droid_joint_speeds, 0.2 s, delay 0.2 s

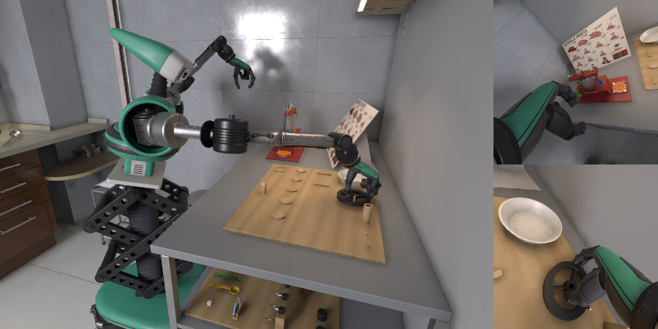R joints 108 44 -104 52 -87 46 -169, 740 -384 31, 1 0 -100, 100 -3 1, 60, tips 15 11 124, 24 85 125, 6 86 125, -10 41 57, -22 41 52. L joints 150 66 -92 113 94 -93 48, 469 243 338, 6 0 -100, -100 -1 -6, 40, tips 15 -19 124, 23 -74 125, 6 -75 125, -10 -40 66, -21 -39 59. Torso joints 162. Base. Camera 203 -1130 447, 19 92 -35, 98 -20 0

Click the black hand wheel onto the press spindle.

[0.35, -0.04, -0.08, 0.40, -0.28, 0.33, 0.61, 0.53, 0.004, 0.018, -0.007, -0.002, -0.005, -0.004, 0.000, -0.005, -0.005, 0.000, 0.005, -0.003, 0.000, 0.000, 0.000, 0.00, 0.00, 0.00, 0.00, 0.00, 0.00, 0.00, 0.58, 0.000, 0.000, 0.000, 0.000, 0.000, 0.000, 0.000, 0.000, 0.000, 0.000, 0.000, 0.000, 0.000, 0.000, 0.000, 0.000, 0.000, 0.000, 0.00]
